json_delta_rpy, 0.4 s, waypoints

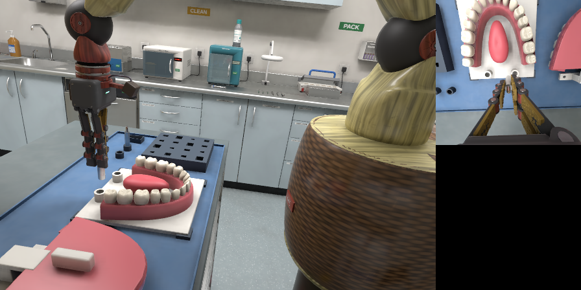R 654 -1 118, 0 -1 -100, 11 99 -1, 13. Base. Camera 415 565 404, -4 -92 -38, -100 0 10

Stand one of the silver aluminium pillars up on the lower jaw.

{"arm": {"position": {"x": -3.3, "y": 22.9, "z": -17.9}, "rotation": {"roll": 0.5, "pitch": 0.2, "yaw": 0.0}, "grip": 0.00}}
